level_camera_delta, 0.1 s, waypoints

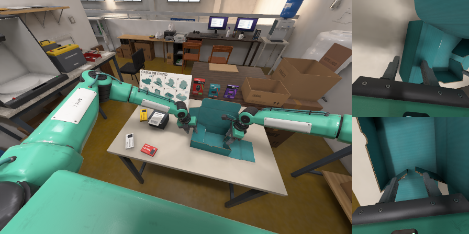R 317 603 394, -14 99 4, 26 0 97, 56. L 103 608 450, 39 92 1, 90 -37 -23, 48. Base. Camera 684, 0 73 69, 100 0 0

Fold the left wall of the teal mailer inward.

R501507500498500501499 L502535520544491524485 B500499500
